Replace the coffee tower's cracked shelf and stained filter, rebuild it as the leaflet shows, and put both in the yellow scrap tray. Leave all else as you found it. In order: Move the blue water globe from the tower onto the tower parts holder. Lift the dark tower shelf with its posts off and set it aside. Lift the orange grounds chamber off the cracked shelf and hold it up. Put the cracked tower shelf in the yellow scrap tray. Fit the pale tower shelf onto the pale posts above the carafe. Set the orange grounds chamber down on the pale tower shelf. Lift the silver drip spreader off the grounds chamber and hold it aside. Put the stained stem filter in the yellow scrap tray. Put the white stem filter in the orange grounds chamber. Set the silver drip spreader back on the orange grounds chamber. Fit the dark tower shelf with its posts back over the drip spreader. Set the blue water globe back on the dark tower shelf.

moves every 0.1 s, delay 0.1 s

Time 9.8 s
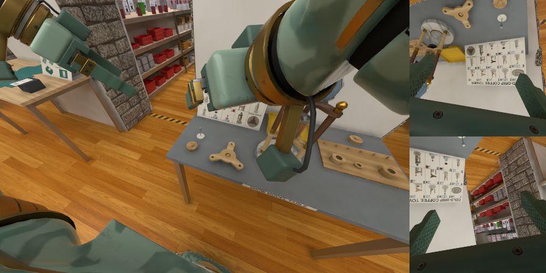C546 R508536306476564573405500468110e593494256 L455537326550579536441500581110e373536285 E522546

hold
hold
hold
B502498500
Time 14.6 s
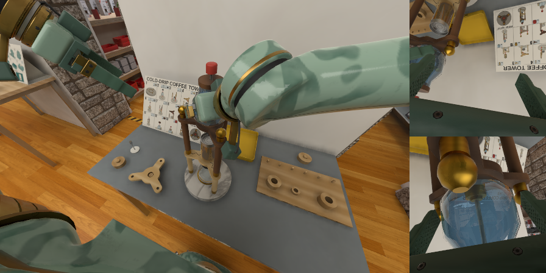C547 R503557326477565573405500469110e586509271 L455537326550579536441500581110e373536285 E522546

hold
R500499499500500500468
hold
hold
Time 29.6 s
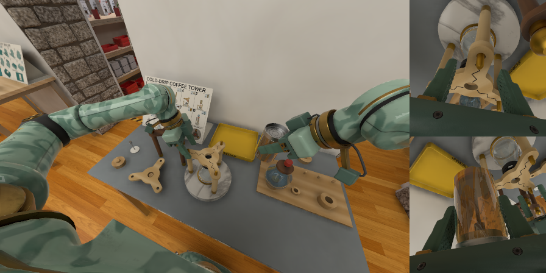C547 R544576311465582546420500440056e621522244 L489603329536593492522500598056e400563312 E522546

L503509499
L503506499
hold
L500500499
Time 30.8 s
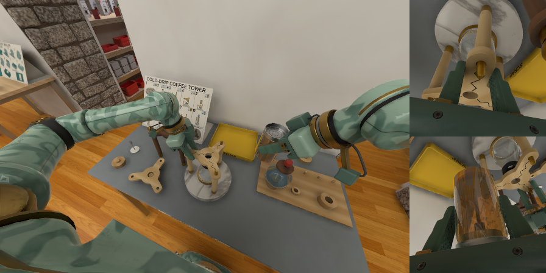C547 R544576311465582545420500440056e621522244 L490606328536593493522499598033e401565312 E522546

L500479500
L501474500499498500500
L503470501499496500500
L510465506500491500500
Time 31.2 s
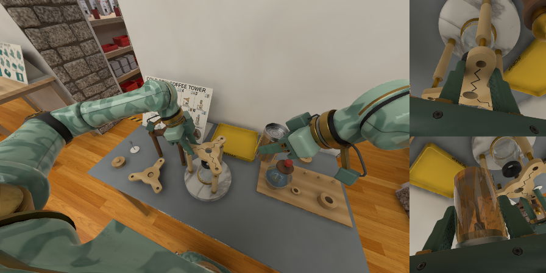C547 R544576311465582546420500440056e621522244 L490597328536593493520500598033e402561314 E522546

L517464511500485500500
L524473516500482500500
L529484519501481499500
L531494521501481499500
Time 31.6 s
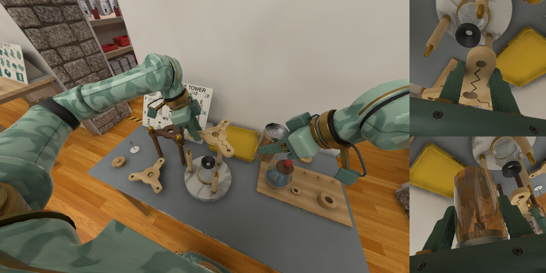C547 R544576311466582546420500440056e621522244 L497584333537593499501500600033e409554320 E522546

L531501521500481499500e532502512
L531506521501480500500e533505510
L531510521501480500500
L530512521501481499500
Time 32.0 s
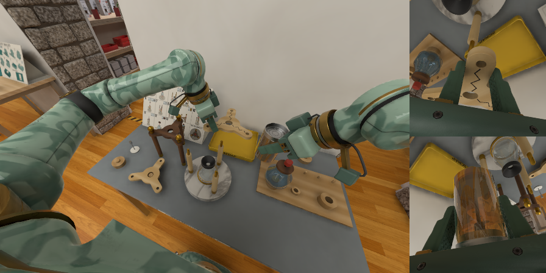C547 R544576311466582545420500440056e621522244 L510584342535593510472500596033e423554325 E522546

L529515520501481499500
R500499499 L528517519501480499500
L527519519501480500500
L525522517501481500500
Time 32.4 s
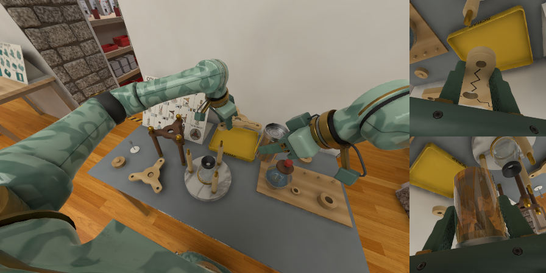C547 R544576311466582545420500440056e621522244 L523590351531593520445500584033e437556328 E522546

L524525516501481499500
L521528515501481499500
L519529514501481500500
L516532511501480500500
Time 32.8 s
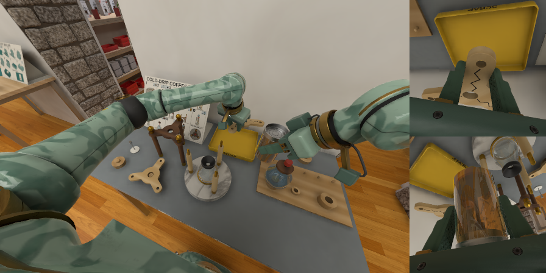C547 R544576311466582546420500440056e621522244 L534600359524593528424500565033e450559327 E522546

L514534510502480500500
L510536508502481500500
L508537506501481499500
L505538504501482499500
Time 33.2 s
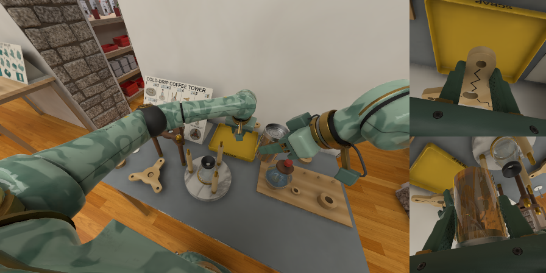C547 R544576311466582546420500440056e621522244 L540614364514593534408499539033e463564323 E522546

L504538503501483500500
L502536502500488500500
L500532500500492500500
L499524499
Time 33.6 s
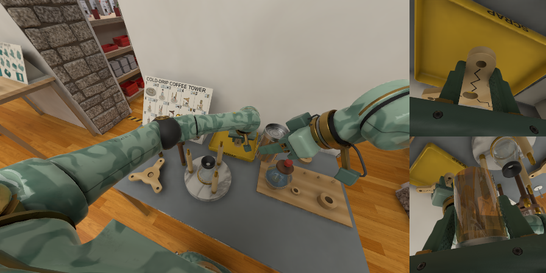C547 R544576311465582546420500440056e621522244 L542630366506593537401500516033e472570318 E522546

L499514499
L499507499
hold
hold
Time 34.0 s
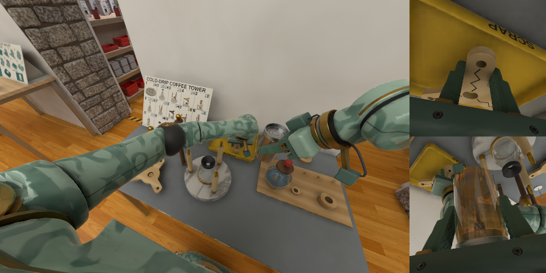C547 R544576311465582546420500440056e621522244 L542637366505593537401500513033e475573316 E522546

hold
L500499499e500495503
Le501487506
L500498500e502482507
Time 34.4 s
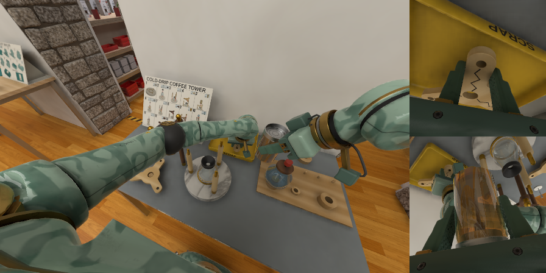C547 R544576311465582545420500440056e621522244 L542637366505593537401500513033e475572316 E522546

Le503481506
Le504481505
Le505480504
Le506480503
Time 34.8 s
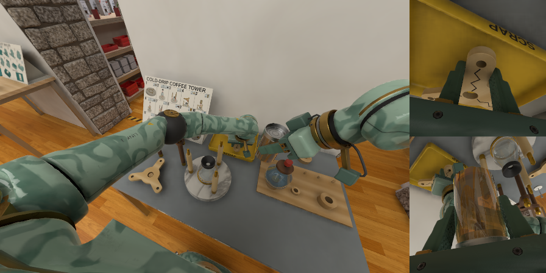C547 R544576311465582546420500440056e621522244 L542637366505593537401500513033e476564318 E522546

L500498500501500500500e507481501
Le507484500
hold
hold
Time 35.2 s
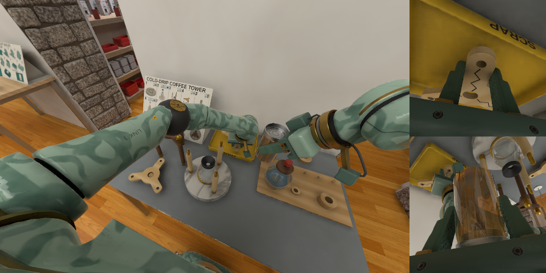C547 R544576311465582546420500440056e621522244 L542637366505592538401500513033e479557319 E522546

hold
L500502499
L501506499500501499500
L501512499
L500516499
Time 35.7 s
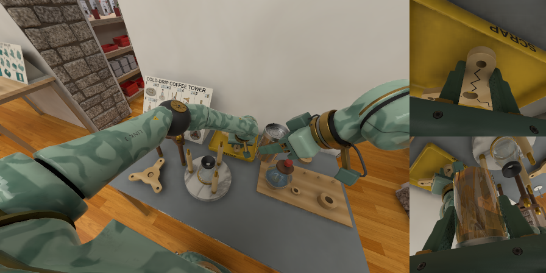C547 R544576311465582546420500440056e621522244 L542639365505593537401500514033e479557319 E522546

L500514499
L500509499500500500517
L499504500
hold
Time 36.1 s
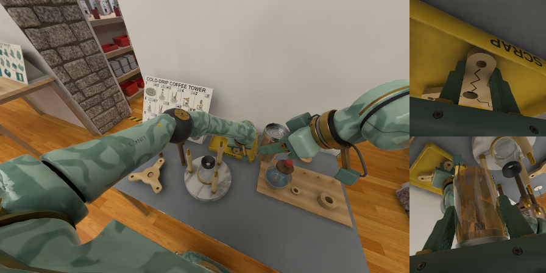C547 R544576311465582545420500440056e621522244 L543645365506593537401500514035e481562317 E522546

hold
L500498499
L500493499
L500484500
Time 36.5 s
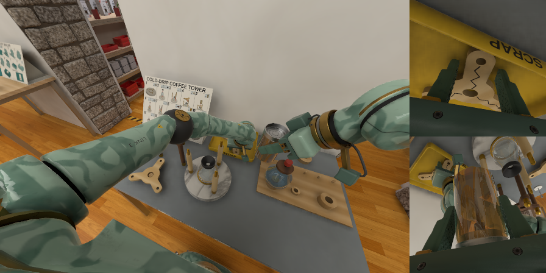C547 R544576311465582546420500440056e621522244 L543645365506593537401500514050e481562317 E522546

L499471500500501500500e492476510
L497459499500503500500
L493452497500506500500
L490448496500508500500
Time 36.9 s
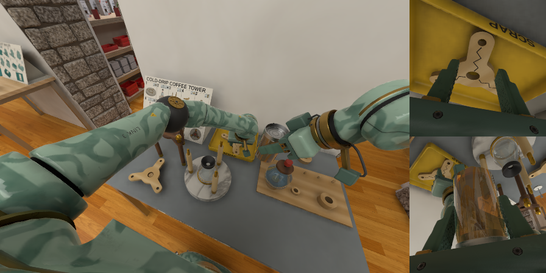C547 R544576311465582546420500440056e621522244 L542634365506593537401500516050e477553321 E522546

L484448494500511501500
L478450492499513501500e462462511
L471455489499513500500e455463508
L465460487499513500500e450469505
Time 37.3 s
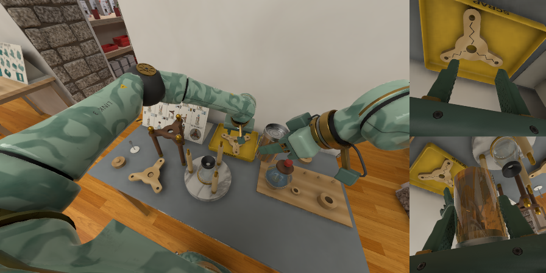C547 R544576311465582545420500440056e621522244 L535612363512592537405500531050e463537327 E522546

L459466486499514501500
L455472485499514501500
L453478483499513500500
L451482482499513500512
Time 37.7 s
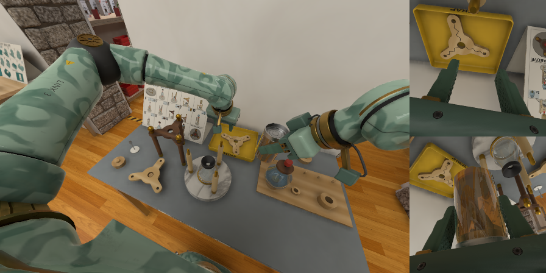C547 R544576311465582546420500440056e621522244 L519597357519592533413500550050e440526328 E522546

L450488482499513501500
L449492481499514501500
L448497481499514501500
L447501481499513501500
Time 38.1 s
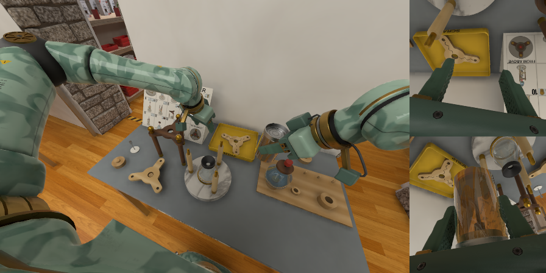C547 R544576311465582545420500440056e621522244 L498591349525592529425500566062e414525322 E522546

L447506481499513501500
L448510481500514500500
L449515481500514500500
L450519482499513501500
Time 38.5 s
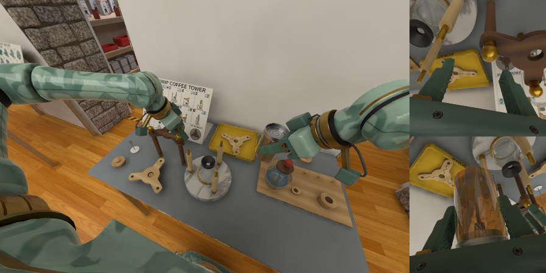C547 R544576311465582545420500440056e622522244 L478593342530592524437500578062e390533308 E522546

L451522482499513501500
L452524482499514501500
L453527483499514501500
L455529483499513501500
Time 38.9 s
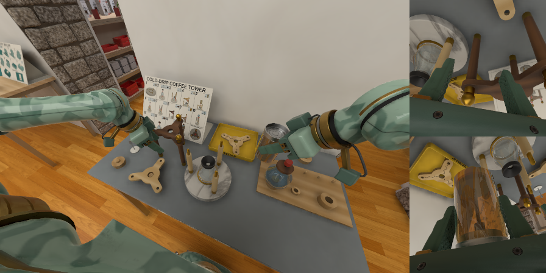C547 R544576311465582545420500440056e621522244 L457601335534592518454500589062e374542288 E522546

L456531483500513500500e486513458
L457531483500513500500e490512463
L458533484500512501500e493511468
L462535485500511501500e495503478
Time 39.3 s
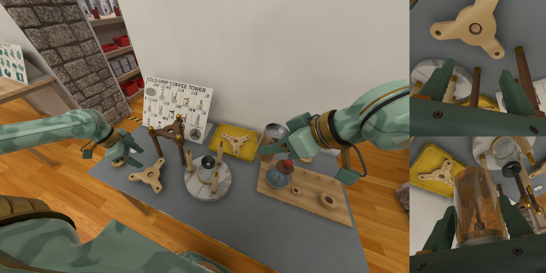C547 R544576311465582546420500440056e622522244 L436616327537592510475500597062e368548270 E522546

L470534488500507500500e498495492
L479531491500504501500e499491501
L490524495500502501500e501493509
L499515498e502496511
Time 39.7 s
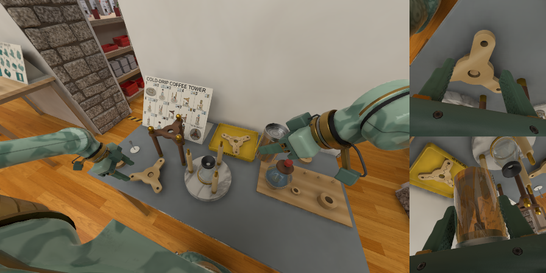C547 R544576311465582546420500440056e622522244 L423630322537593505487500599062e367547265 E522546

L501507500
hold
hold
hold
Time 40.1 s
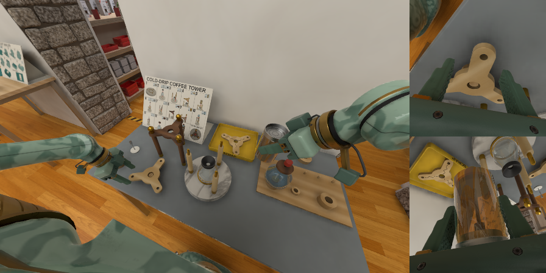C547 R544576311465582546420500440056e621522244 L423635322537593505487500599062e367546268 E522546

L503502502
L506505504
L508510504e504497518
L508514503e505496521
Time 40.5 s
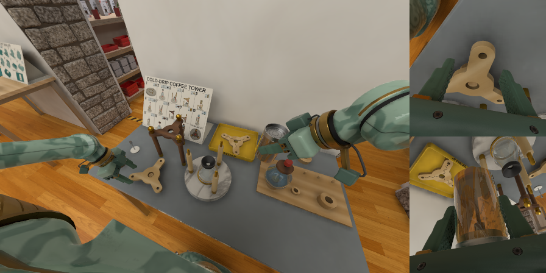C547 R544576311465582546420500440056e621522244 L424637323537593505487500599062e368546270 E522546

L507514502e506499519
L505512501e504500514
L504509500
L503507500
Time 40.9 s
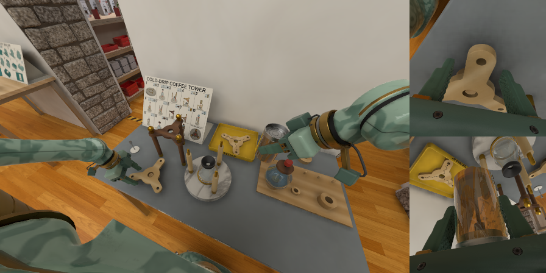C547 R544576311465582545420500440056e621522244 L427642324537593505487500599062e370545278 E522546

hold
L500501499
hold
L500499499500500500460
